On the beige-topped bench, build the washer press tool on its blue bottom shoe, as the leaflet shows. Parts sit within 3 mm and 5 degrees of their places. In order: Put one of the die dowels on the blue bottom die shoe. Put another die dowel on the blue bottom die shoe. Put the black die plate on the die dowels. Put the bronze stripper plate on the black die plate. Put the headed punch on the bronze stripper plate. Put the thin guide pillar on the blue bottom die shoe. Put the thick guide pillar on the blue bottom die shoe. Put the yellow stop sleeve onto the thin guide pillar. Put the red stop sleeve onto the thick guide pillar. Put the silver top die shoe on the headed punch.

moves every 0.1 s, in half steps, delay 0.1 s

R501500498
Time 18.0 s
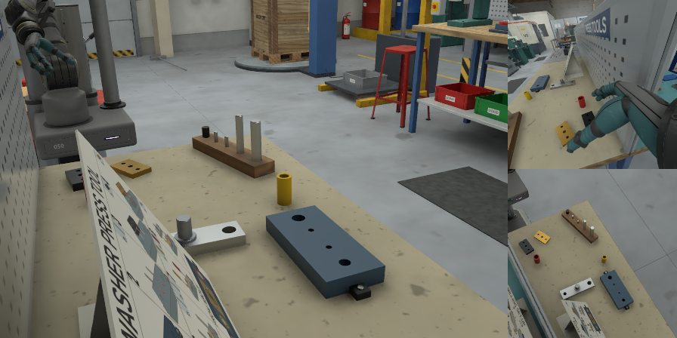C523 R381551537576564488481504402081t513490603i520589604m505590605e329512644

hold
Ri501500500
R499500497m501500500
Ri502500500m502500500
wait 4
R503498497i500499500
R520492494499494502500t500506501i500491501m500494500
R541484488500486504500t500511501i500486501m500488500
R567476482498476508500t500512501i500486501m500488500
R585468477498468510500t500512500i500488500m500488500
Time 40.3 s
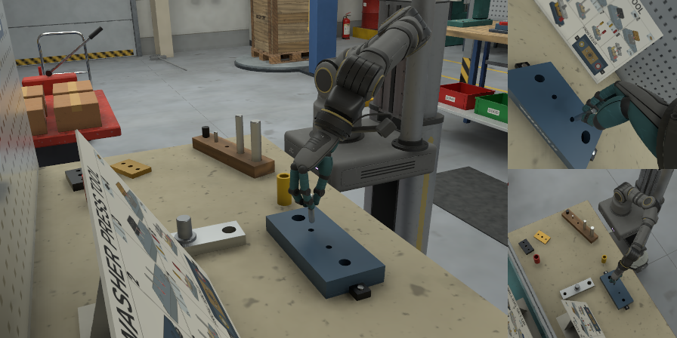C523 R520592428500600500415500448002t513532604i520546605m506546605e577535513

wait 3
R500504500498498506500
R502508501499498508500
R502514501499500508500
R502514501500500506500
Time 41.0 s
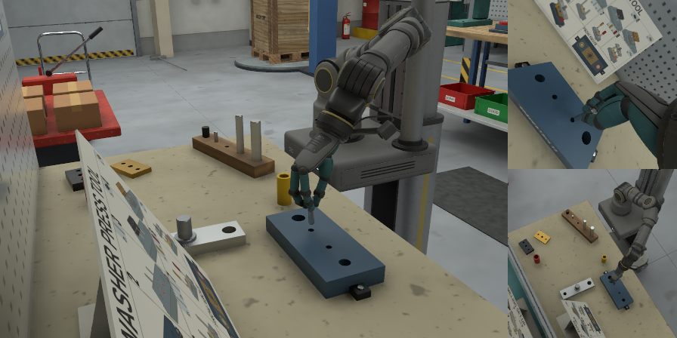C523 R520593427497600500415498447002t513532604i520546605m506546605e579537513

hold
hold
R497500501
hold
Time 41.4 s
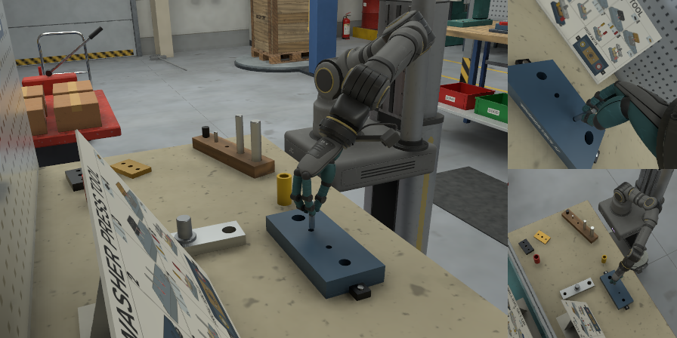C523 R521594427495600499415496447002t513532604i520546605m506546605e580538513

hold
R497500501
R497502503
hold
R497504503
R497504501
R497506501
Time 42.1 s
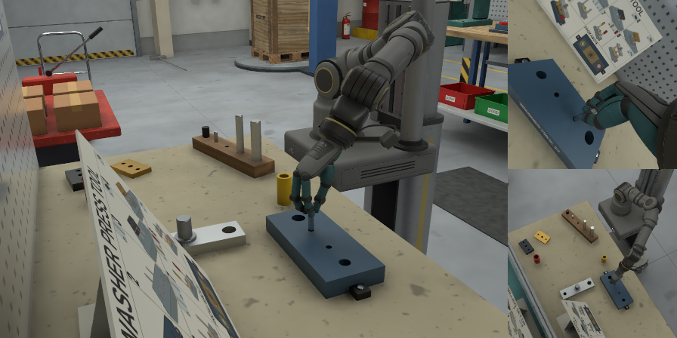C523 R520595427495600499415496447002t513532604i520546605m506546605e580538513

R497506501
R499506502
R499506502
R499508502
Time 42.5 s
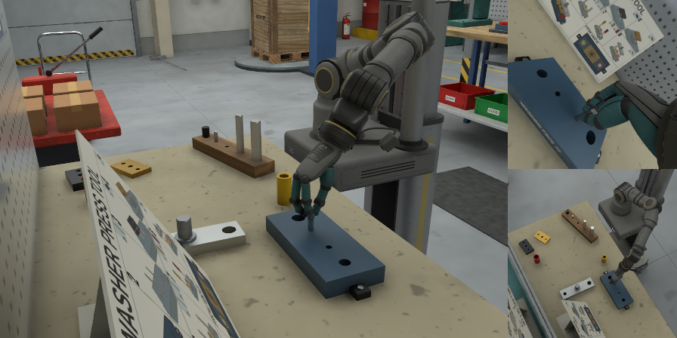C523 R520596427495600499415496447002t513532604i520546605m506546605e580538512

R497510501
R497512501
R497512501
R497512501
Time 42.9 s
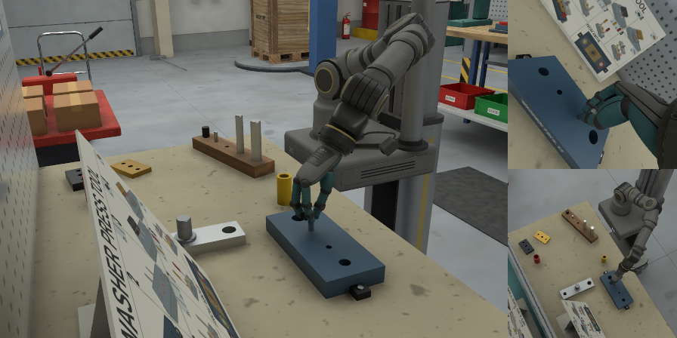C523 R520598427495600499415496447002t513532604i520546605m506546605e580539512

R497512501
R499514502
R499512502
hold
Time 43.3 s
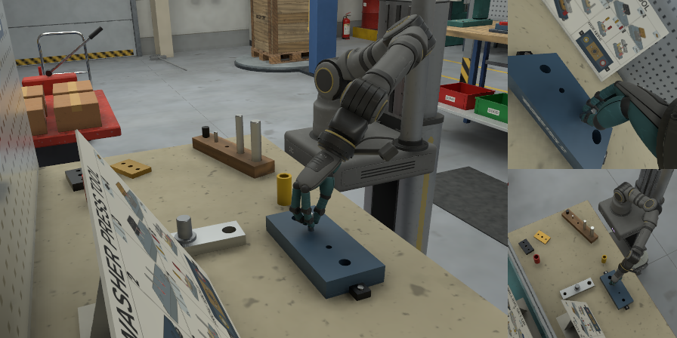C523 R520601427495600499415496447002t513532604i520546605m506546605e580540512

hold
hold
Rt501504499i499498499m500497498
R497502501t500500501i500499500m500499500
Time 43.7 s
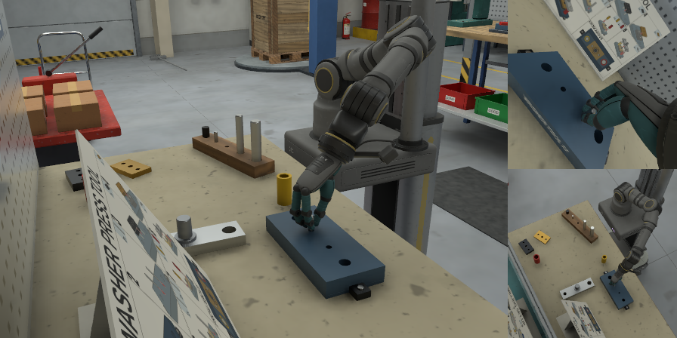C523 R520601427495600499415496447002t513532604i520546605m506546605e580540512

Rt500499500i500501500m500501500
R497496501t500499499i500502500m500502500
R499480502t500499499i500503500m500503500
R499460504t500498500i500503500m500504500
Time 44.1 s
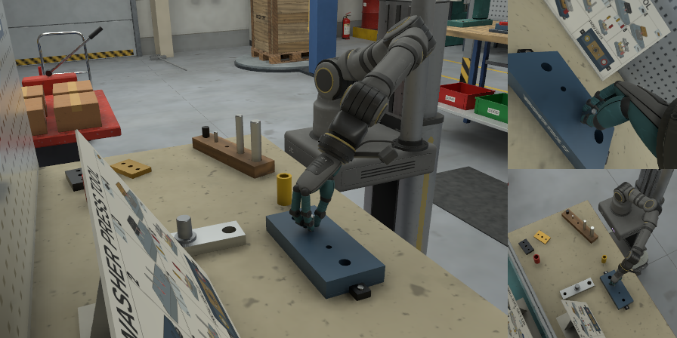C523 R520601427495600499415496447005t513530605i520547606m506547605e580540512

R489446511500506500500t500491500i500510500m500510500
R477444521500512500500t500491500i500510500m500510500
R450454544500524500500t500493500
R427470568501534498500e498488506
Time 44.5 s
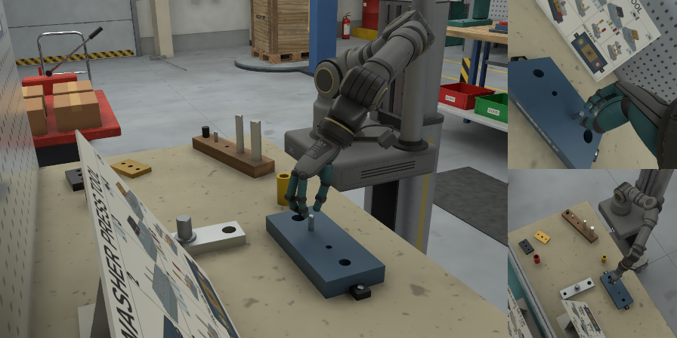C523 R518593429495600500413496451022t513522604i520556606m506557605e579536514

R412486585501542498500e499494502
R411496593501546498500e498500499
R416502596500546500500e496500499
R419504599500546500500e495502496
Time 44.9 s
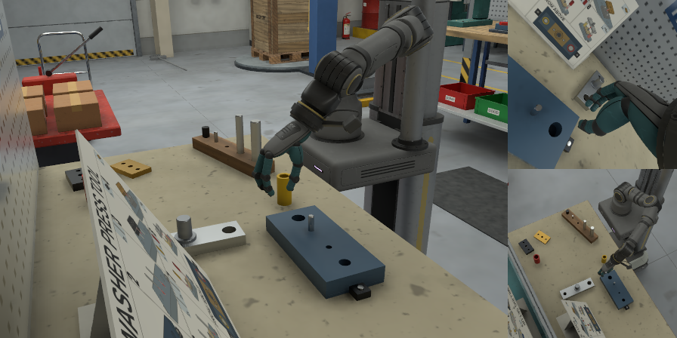C523 R504590444496600501404497474026t513520604i520558606m506559605e579535514

R425504599500546500500e495502496
R429504601501548498500e492504493
R435504603501548498500e490506492
R436502606501548498500e489506491
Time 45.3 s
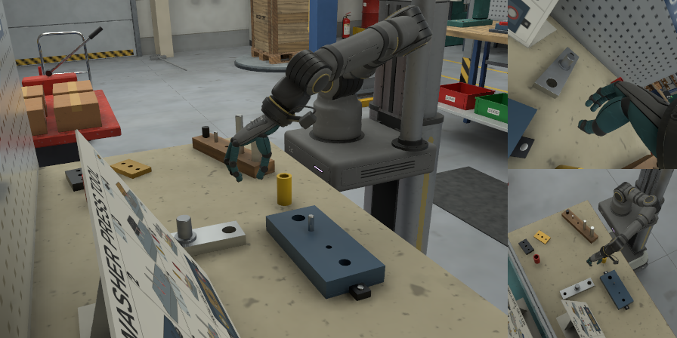C523 R491591461497600501400497502026t513520604i520558606m506559605e578535513

R442502606500546500500e489506491
R446502608500546500500e487504490
R451500610500546500500e485504490
R455500611501546498500e483504489
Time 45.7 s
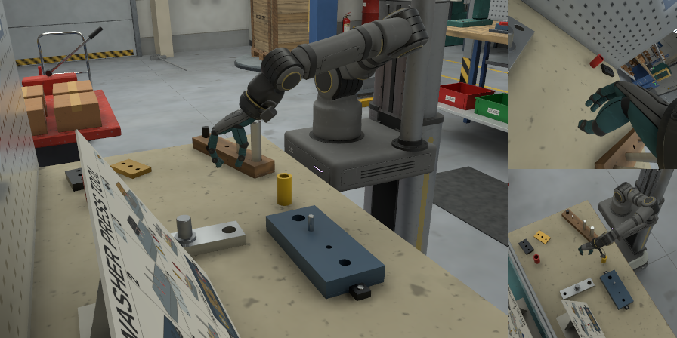C523 R481592479498600501404498529026t513520604i520558606m506559605e575536512

R459498613498546499500
R463498612498546499500
R467496614500548500500
R471494615501548498500
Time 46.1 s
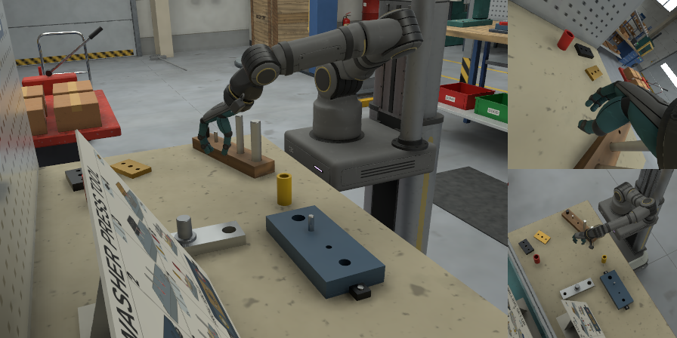C523 R474591499499600500416499555026t513520604i520558606m506559605e572536510

R476494618501546498500
R482492620500546500500
R487492622500546500500
R491494624500546500500
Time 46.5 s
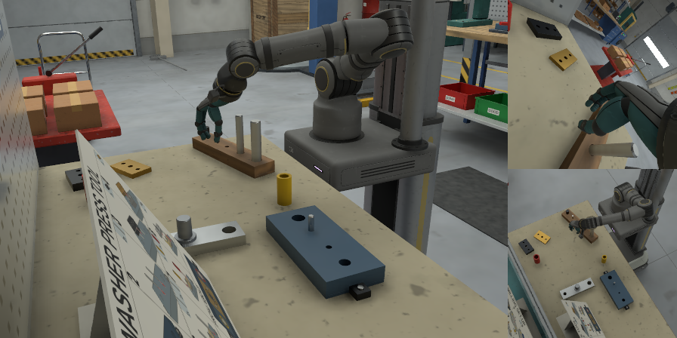C523 R470590519500600500435500576026t513520604i520558606m506559605e566535509

R498498622500546500500
R503502616500542500500
R508510594500534500500e471508491
R507518568500524500500
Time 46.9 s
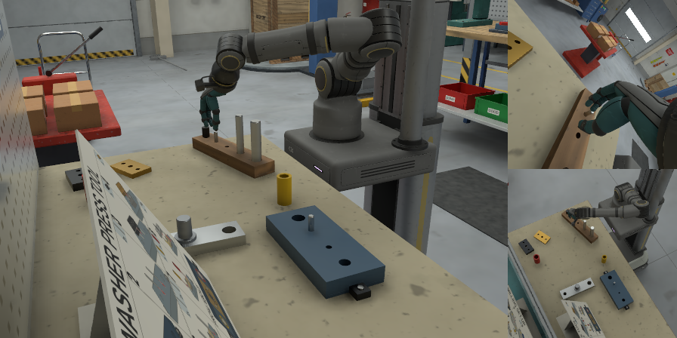C523 R470590540500600500458500591026t513520604i520558606m506559605e561535507

R504518538
hold
hold
hold
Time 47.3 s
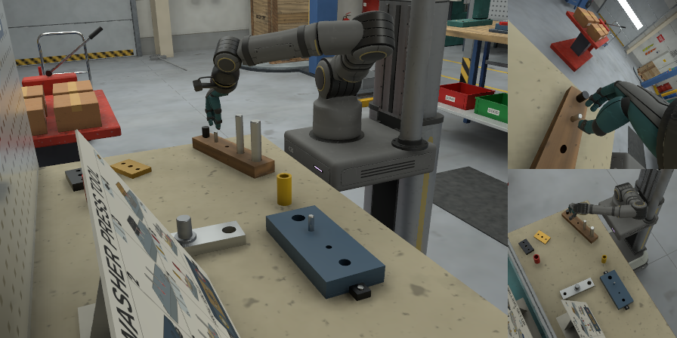C523 R471593546500600500465500594026t513520604i520558606m506559605e559536507

R496514499t500503500i500496500m500497500
R496528499i499498500m500499500
R496536499t501507499i499496499m500497499
R497534501t500501500i500499500m500499500
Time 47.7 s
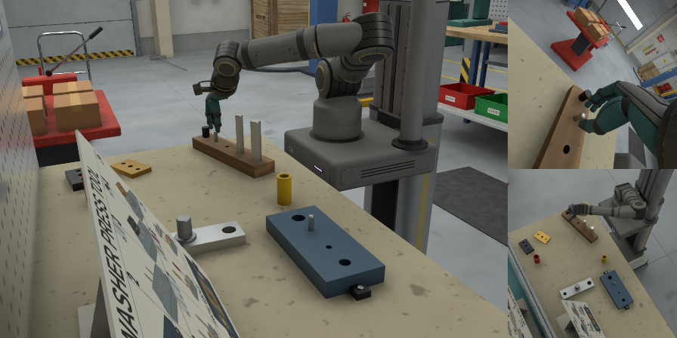C523 R471596546500600500465500594021t513523604i520556605m506557605e558537506

R497530501t500503499i500497499m500498499
R497526501t500499500i501500500m500499500
Rt500501500i500499500
Rt500505499i500498499m500498499
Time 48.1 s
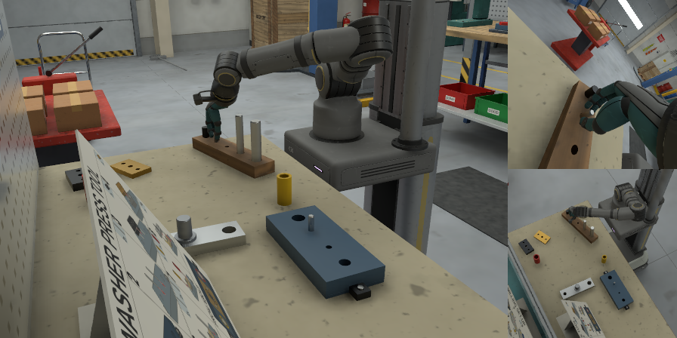C523 R470601546500600500465500594018t513525604i520554605m506556605e557538505

Rt500508498i499496499m499496499
R499500502t500499500i499500500m500500501
Rt500501500i500500501m500499500
Rt500497502m500500501
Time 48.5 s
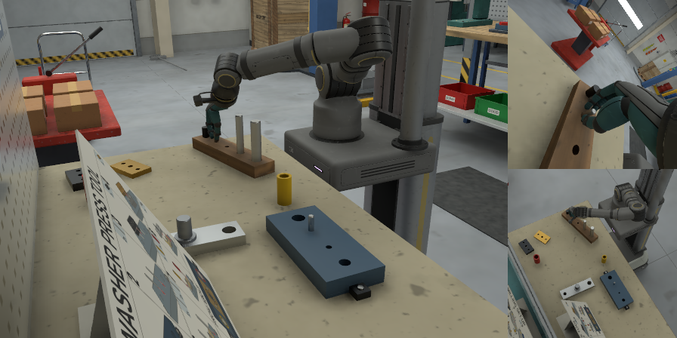C523 R471601546500600500465500594013t513528603i519553605m505554605e557538505

Rt500500501i501497500m500496500
Rt500502501i500496500
Rt500504500i500496500m500495500
Rt500504500i500496500m500496500
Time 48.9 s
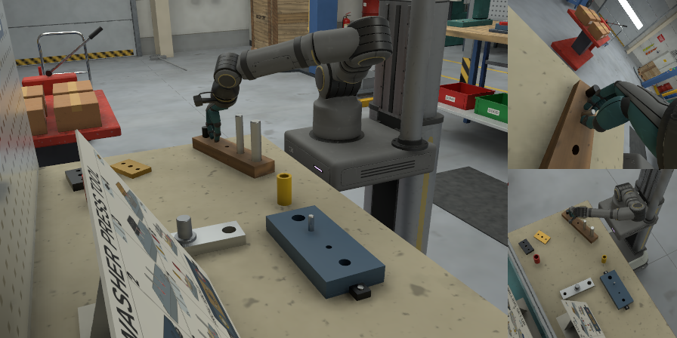C523 R471601546500600500465500594008t513529604i520549605m505550605e557538505

Rt500504500i500495500m500496500
Rt500499500i500495500m500495500
Rt500501500i500498500m500499500
Rt500506498i499499499m500499499
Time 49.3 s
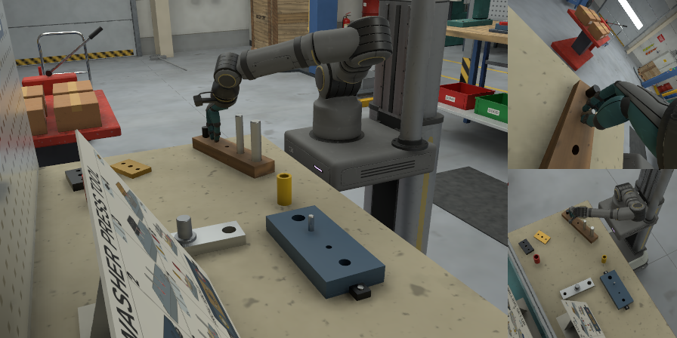C523 R471601546500600500465500594004t513529605i520545606m505546606e557538505

Rt501511496i499499498m500498498
R499498502t501511496i499498498m500497498
R499482502i499496499m499495498
R497462501t500508498i499495499
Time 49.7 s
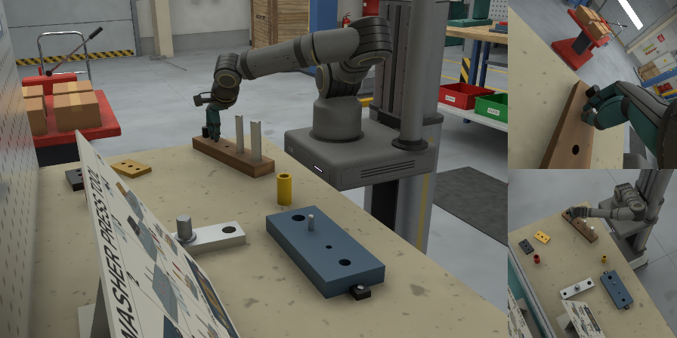C523 R471600546500600500465500594002t513533604i520547605m505547605e557538505

R498446499
R497442490501498498500
R500442463501488498500
R500444431499478497500
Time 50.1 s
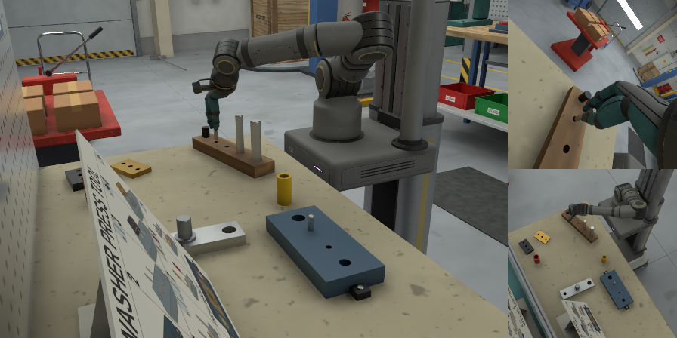C523 R471592545500600500464500593001t513533604i520546605m505547605e559536506

R505452401498468499500
R510462385500462500500
R513472376500458500500
R517480373500456500500
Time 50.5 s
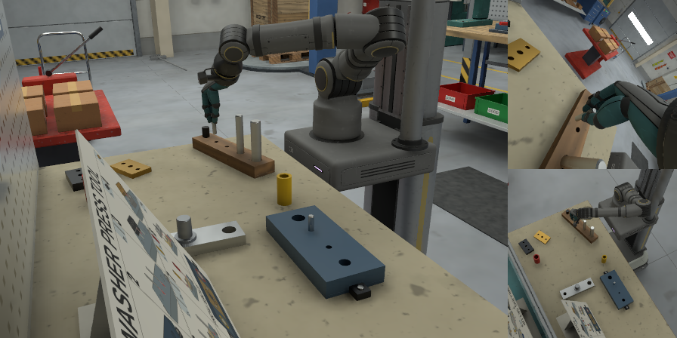C523 R472584525500600500444500583001t513533604i520546605m505547605e567534509

R521484373498456499500
R526486372498456499500
R529488374498456499500e527502509
R532490373498454499500e521504506
